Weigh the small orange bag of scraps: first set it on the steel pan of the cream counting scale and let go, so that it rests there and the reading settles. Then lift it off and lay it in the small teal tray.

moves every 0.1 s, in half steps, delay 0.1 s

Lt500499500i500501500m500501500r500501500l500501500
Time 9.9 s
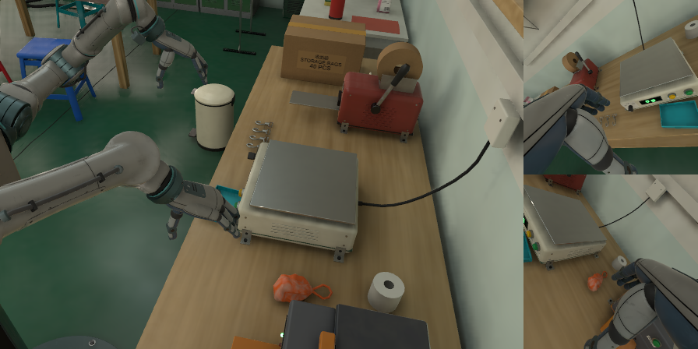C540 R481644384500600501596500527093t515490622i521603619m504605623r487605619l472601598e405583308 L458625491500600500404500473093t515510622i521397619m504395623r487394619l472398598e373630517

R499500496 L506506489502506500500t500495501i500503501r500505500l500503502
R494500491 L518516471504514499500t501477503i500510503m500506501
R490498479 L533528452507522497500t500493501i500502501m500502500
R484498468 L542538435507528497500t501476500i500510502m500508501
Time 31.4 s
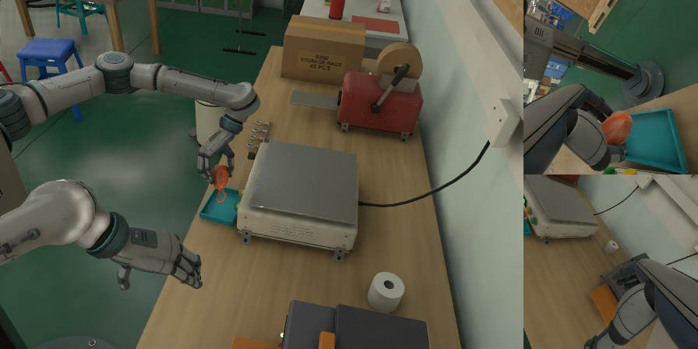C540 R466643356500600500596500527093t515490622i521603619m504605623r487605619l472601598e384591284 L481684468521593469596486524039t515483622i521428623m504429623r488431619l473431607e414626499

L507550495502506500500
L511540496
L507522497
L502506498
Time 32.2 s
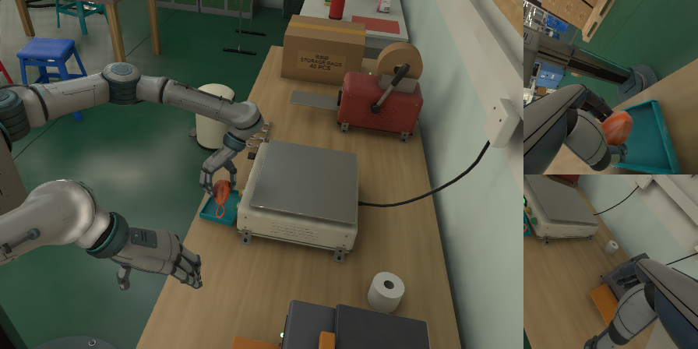C540 R466643356500600501596500527093t515490622i521603619m504605623r487605619l472601598e384591284 L483696467519593468597486518039t515483622i521428623m504429623r488431619l473431607e417631495

L502508500
L502510498
L502510498
L504510499
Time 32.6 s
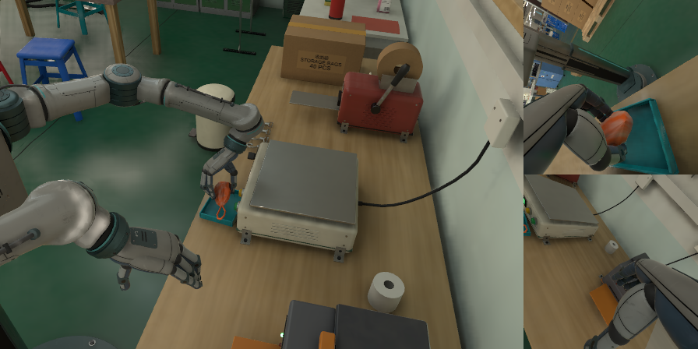C540 R466643356500600501596500527093t515490622i521603619m504605623r487605619l472601598e384591284 L483697467519593468597486518039t515483622i521428623m504429623r488431619l473431607e418631495

L504510501
L502510500
L502510498
L502510498
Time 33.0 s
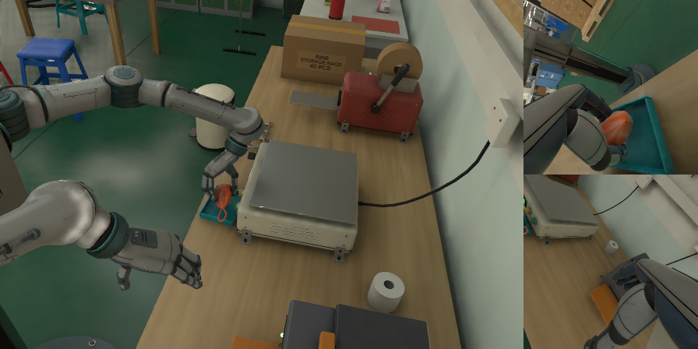C540 R466643356500600501596500527093t515490622i521603619m504605623r487605619l472601598e384591284 L484700467519593468597486519039t515483622i521428623m504429623r488431619l473431607e419632494

L502510500
L502512500
L502510500
L500510500
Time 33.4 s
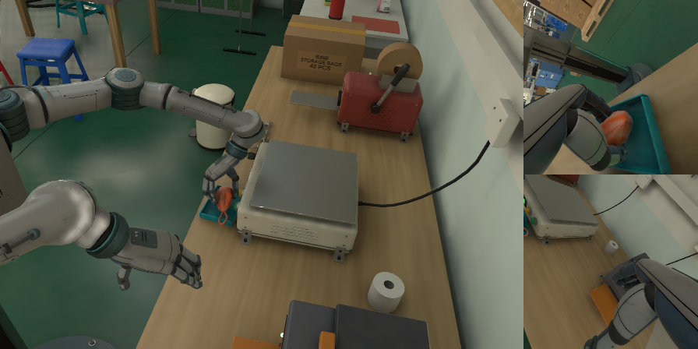C540 R466643356500600501596500527093t515490622i521603619m504605623r487605619l472601598e384591284 L484702467519593468597486518039t515483622i521428623m504429623r488431619l473431607e419633493

L500510500
L500510500
L500510500
L500500500
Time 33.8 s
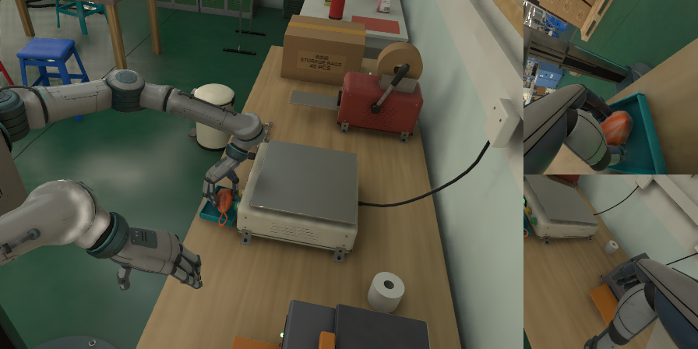C540 R466643356500600501596500527093t515490622i521603619m504605623r487605619l472601598e384591284 L484704467519593468597486518039t514482622i521428623m504429623r488431619l473431607e420634492

Lt502483496i500513498m501509498r500501500l500504500
Li500513498m501508498l500505500
hold
hold
